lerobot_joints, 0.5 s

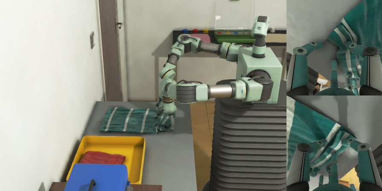R joints 98 21 -114 98 -108 81 55, 492 -78 825, -1 0 -100, -100 6 1, 44, tips 0 -30 147, 26 15 146, -26 15 146. L joints 95 21 -109 99 -113 86 49, 485 71 822, 0 0 -100, 100 -6 0, 67, tips 0 41 146, 36 -21 146, -36 -21 146. Torso joints 300. Base. Camera 445 1838 1891, 9 -89 -45, -100 -8 -2
{"right_j1.pos": 98.4, "right_j2.pos": 20.6, "right_j3.pos": -113.8, "right_j4.pos": 97.7, "right_j5.pos": -107.5, "right_j6.pos": 81.0, "right_j7.pos": 54.8, "right_grip.pos": 31, "right_thumb_x.pos": 0.0, "right_thumb_y.pos": -30.0, "right_thumb_z.pos": 146.6, "right_index_x.pos": 26.2, "right_index_y.pos": 15.2, "right_index_z.pos": 146.3, "right_middle_x.pos": -25.9, "right_middle_y.pos": 14.9, "right_middle_z.pos": 146.4, "left_j1.pos": 95.2, "left_j2.pos": 21.0, "left_j3.pos": -109.4, "left_j4.pos": 99.0, "left_j5.pos": -113.0, "left_j6.pos": 85.6, "left_j7.pos": 48.6, "left_grip.pos": 47, "left_thumb_x.pos": 0.0, "left_thumb_y.pos": 41.5, "left_thumb_z.pos": 146.4, "left_index_x.pos": 35.6, "left_index_y.pos": -20.7, "left_index_z.pos": 146.3, "left_middle_x.pos": -35.7, "left_middle_y.pos": -20.7, "left_middle_z.pos": 146.3, "t1.pos": 300.1, "forward.pos": 0.0, "left.pos": 0.0, "turn_left.pos": 0.0}

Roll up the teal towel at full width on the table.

{"right_j1.pos": 98.3, "right_j2.pos": 20.5, "right_j3.pos": -113.8, "right_j4.pos": 97.0, "right_j5.pos": -107.4, "right_j6.pos": 81.0, "right_j7.pos": 54.2, "right_grip.pos": 31, "right_thumb_x.pos": 0.0, "right_thumb_y.pos": -29.5, "right_thumb_z.pos": 146.5, "right_index_x.pos": 25.7, "right_index_y.pos": 14.8, "right_index_z.pos": 146.3, "right_middle_x.pos": -25.4, "right_middle_y.pos": 14.8, "right_middle_z.pos": 146.4, "left_j1.pos": 95.3, "left_j2.pos": 21.3, "left_j3.pos": -109.4, "left_j4.pos": 100.1, "left_j5.pos": -113.3, "left_j6.pos": 85.7, "left_j7.pos": 49.5, "left_grip.pos": 47, "left_thumb_x.pos": 0.0, "left_thumb_y.pos": 41.6, "left_thumb_z.pos": 146.2, "left_index_x.pos": 35.7, "left_index_y.pos": -20.8, "left_index_z.pos": 146.2, "left_middle_x.pos": -35.9, "left_middle_y.pos": -20.6, "left_middle_z.pos": 146.3, "t1.pos": 300.1, "forward.pos": 0.0, "left.pos": 0.0, "turn_left.pos": 0.0}
